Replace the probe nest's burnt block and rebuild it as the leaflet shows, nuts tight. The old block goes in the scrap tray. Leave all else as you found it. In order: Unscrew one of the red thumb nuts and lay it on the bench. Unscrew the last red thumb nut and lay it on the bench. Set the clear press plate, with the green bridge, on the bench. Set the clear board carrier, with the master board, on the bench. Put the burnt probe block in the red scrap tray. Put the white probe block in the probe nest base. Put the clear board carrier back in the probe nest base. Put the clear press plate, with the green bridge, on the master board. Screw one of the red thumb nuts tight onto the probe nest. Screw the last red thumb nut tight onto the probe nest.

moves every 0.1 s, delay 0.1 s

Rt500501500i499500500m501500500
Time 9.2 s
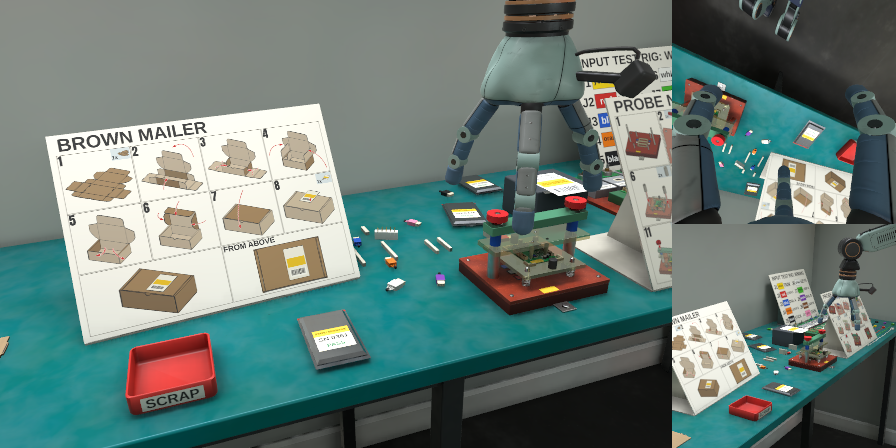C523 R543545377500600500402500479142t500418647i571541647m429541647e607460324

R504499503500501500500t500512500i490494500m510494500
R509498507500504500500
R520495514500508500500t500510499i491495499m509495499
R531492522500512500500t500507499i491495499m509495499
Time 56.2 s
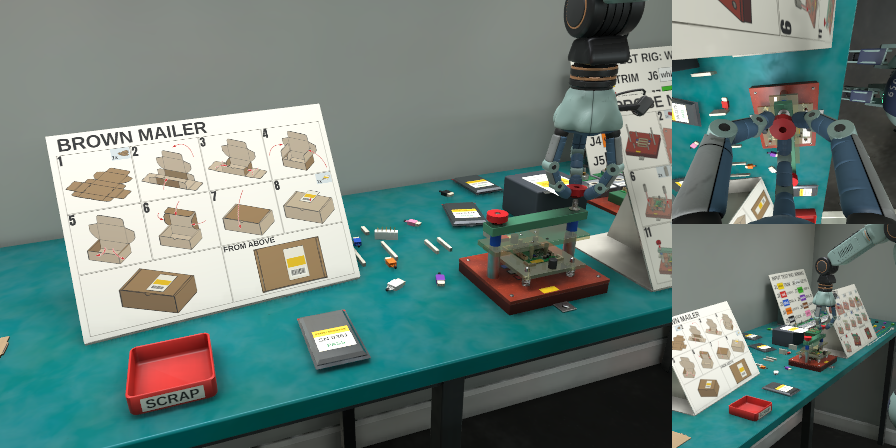C523 R585567437500600501469501405023t500480647i517509646m484510646e593464361

R482487494499516501500
R475494491500532500500
R463500487500544500500
R453502483499551500500m511490494
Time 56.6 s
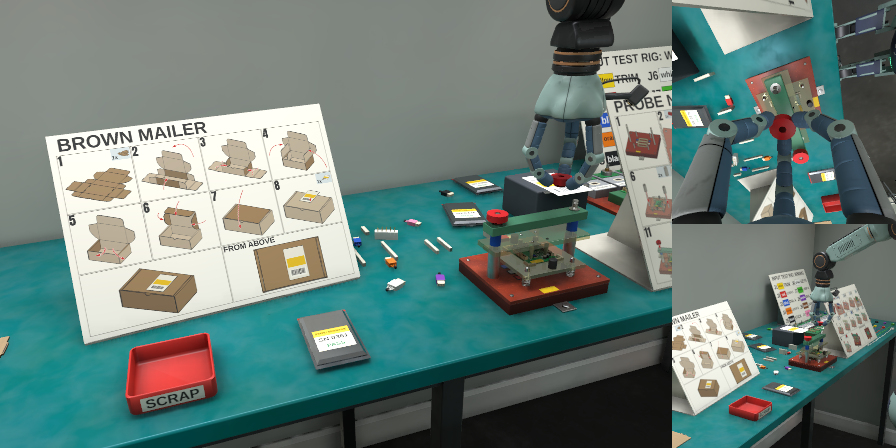C523 R576563434500600501440501420023t500479647i517509646m484510646e593462357

R447503481499554501500
R445503481500556501500
R445503481500556501500
R448504482499553501500
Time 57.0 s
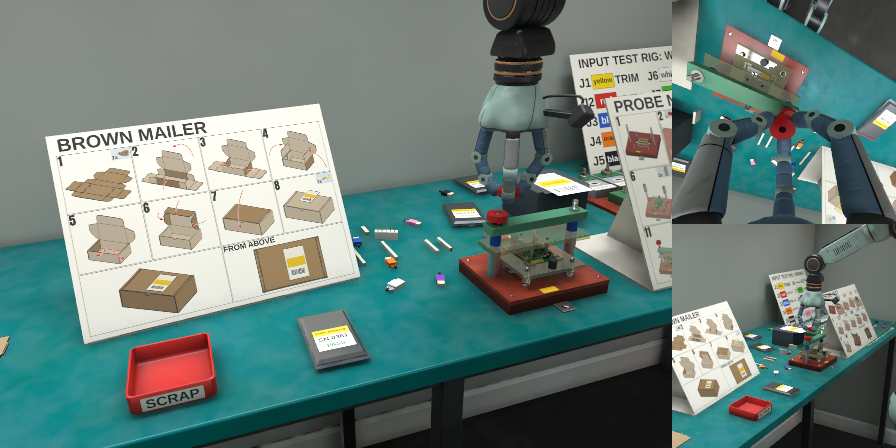C523 R553564426501600501401501489023t500479647i517509646m484509646e591463357

R459508485499543501500
R471513489500532501500
R483522494500518501500
R492532497
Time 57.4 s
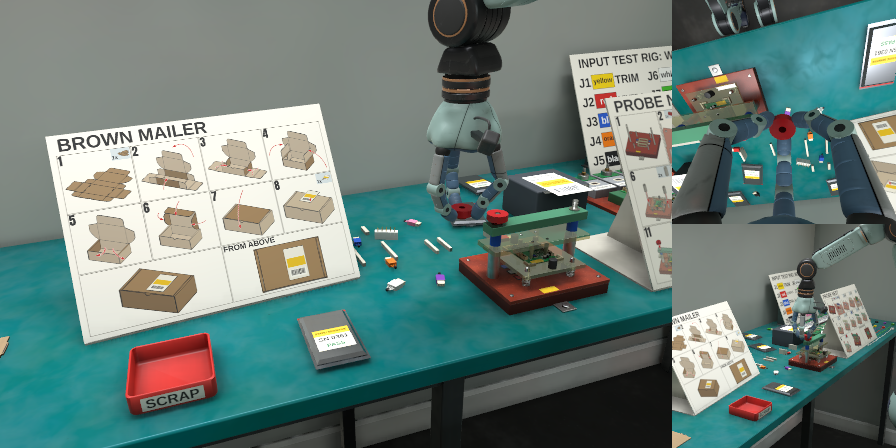C523 R537568420501600501411500545023t500479647i517509646m484509646e586464360

R497544500
R499552500500500501500t500515493i487488492m510490494
R500551500
R501544500
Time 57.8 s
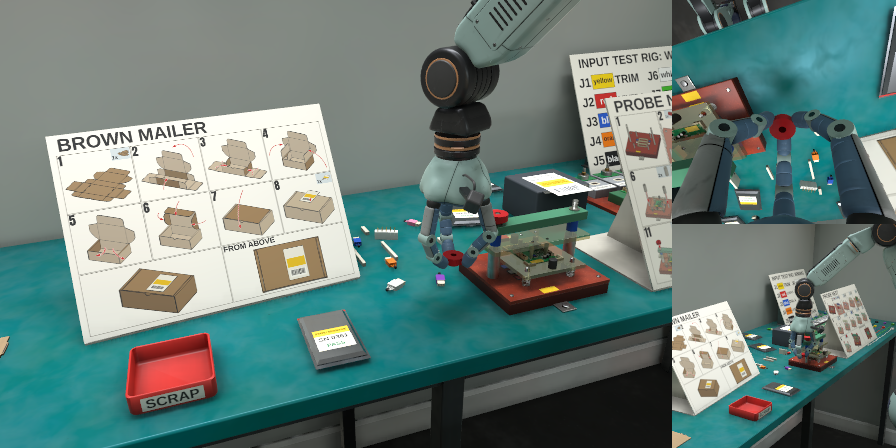C523 R535588420500600500412500548023t500479647i517509646m484509646e579468368

R501531500
R500519499
R500511499
R500506500
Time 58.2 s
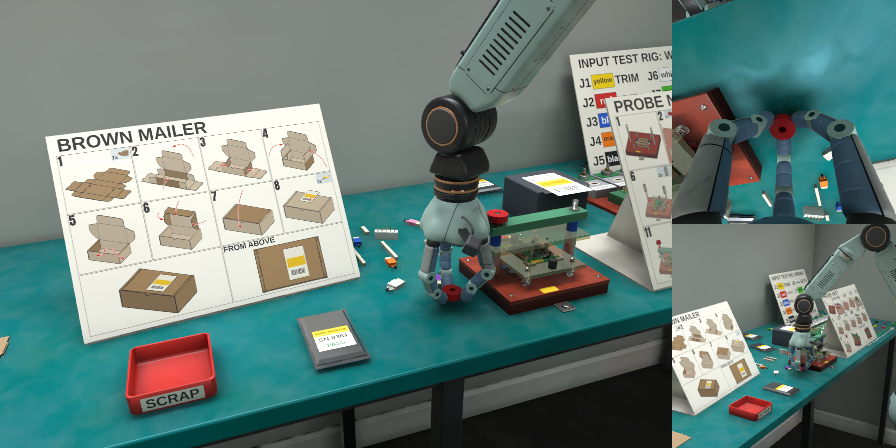C523 R536600419500600500412500547023t500479647i517509646m484509646e574473375

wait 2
R500500500
Ri488488492m509490494
Rt500511495i490491494m507493496
R500499500t500504499i497497499m502498499
Rt500499500i501501500m499501500
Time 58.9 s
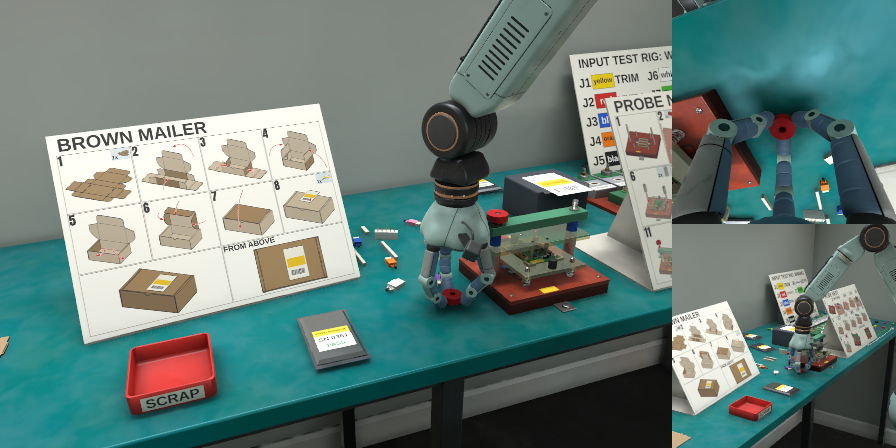C523 R536601420500600500412500547023t500479647i517509646m484509646e574474376

R500498500t500497500i503502500m497502500
R500497500t500495500i504502500m496502500
R500493500t500493499i508505500m493504500
R500486500i506504500
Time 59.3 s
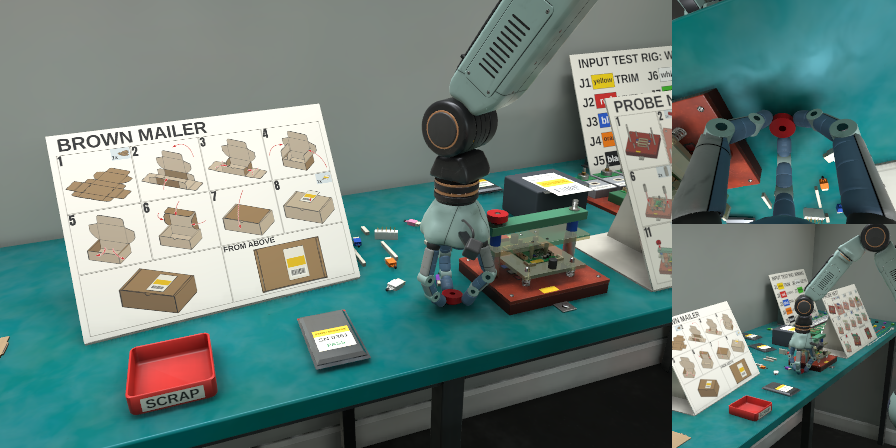C523 R536600420500600500412500547029t500476647i519510646m481511646e574473375

R500472500t500498500
R500460500m498501501
R500450500
R500448500
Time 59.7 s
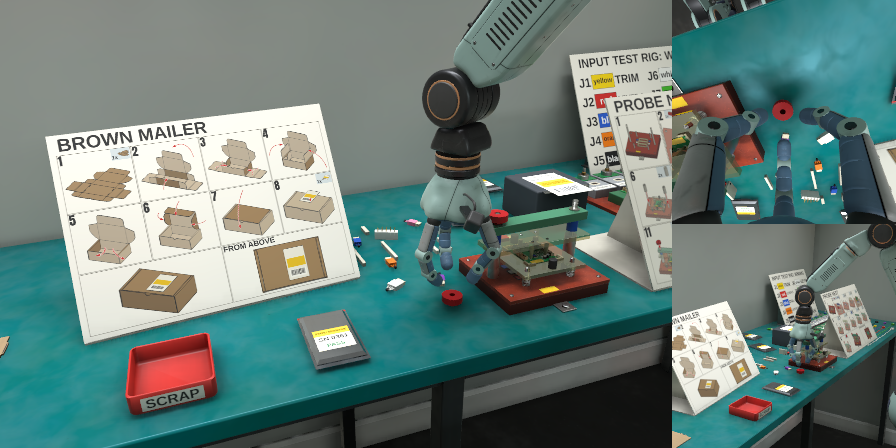C523 R536589420500600501412499547041t500471647i525514646m476514646e578469370

R501453500
R502462501499503500500
R503476502499513500500
R505487503499525499500
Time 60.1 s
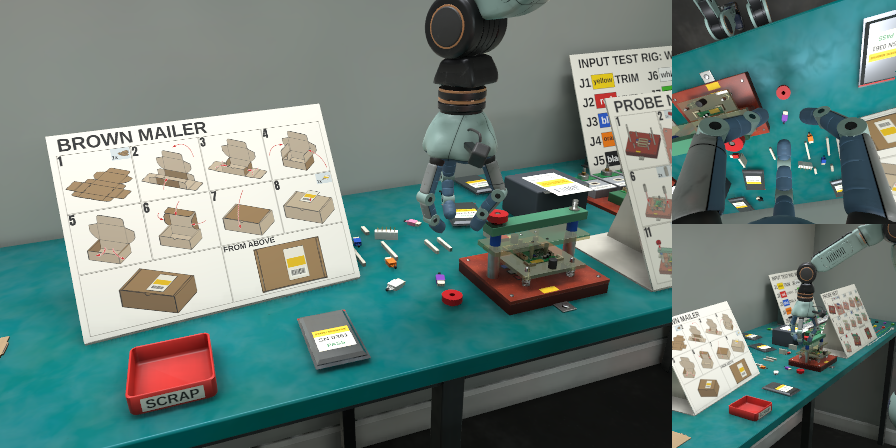C523 R536569420499600500413499549042t500471647i525514646m475514647e585464361

R507493504500539499500
R508496504500550500500
R508497503500554500500
R509497504500555500500
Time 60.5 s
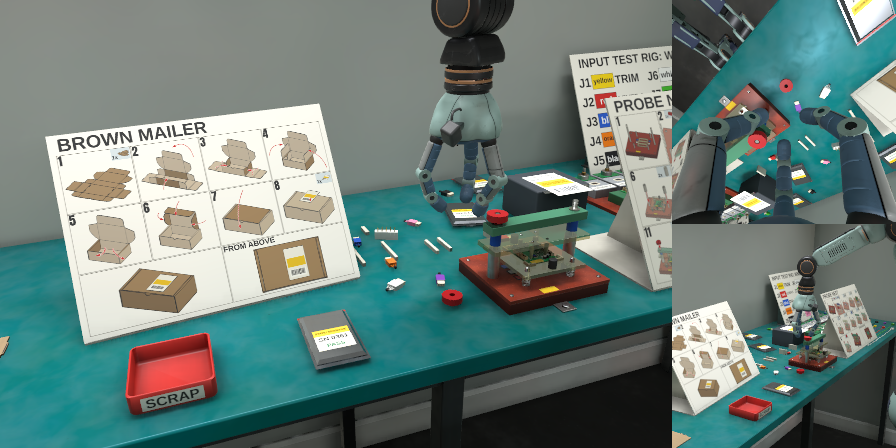C523 R539565421500600500451500587042t500471647i525514646m475514647e587464360

R509498504500555500500
R509499504500555500500
R509500504500555500500
R510500505500555500500
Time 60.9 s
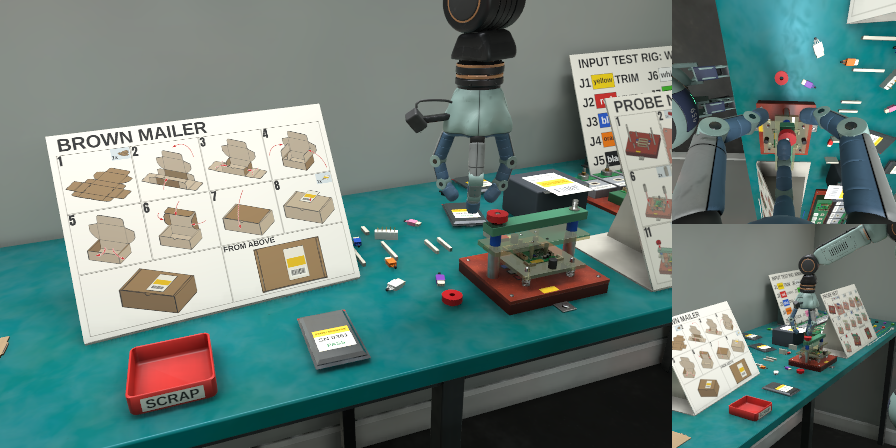C523 R543564423500600500530500595042t500471647i525514646m475514647e588463359

R509500505500555500500
R509499504500555500500
R509500503500554500500
R508500503500554500500
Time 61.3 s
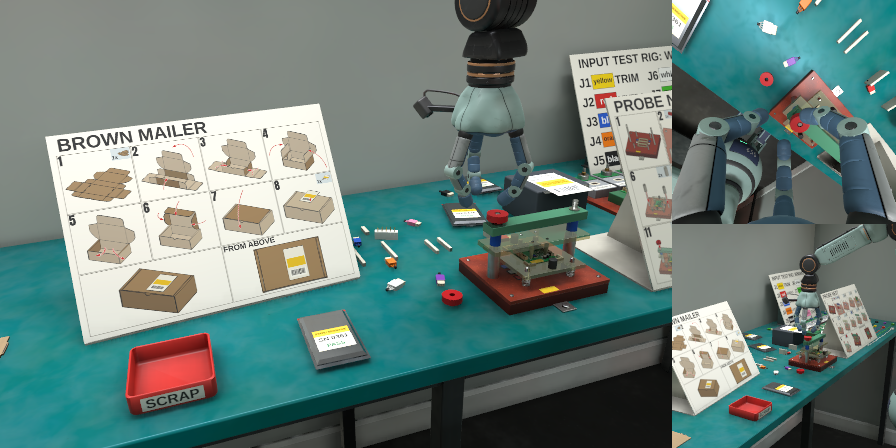C523 R547563425500600500591500542042t500471647i525514646m475514647e589463359

R507501504500555500500
R506501504500554500500
R506502503500553500500
R506503502500548500500
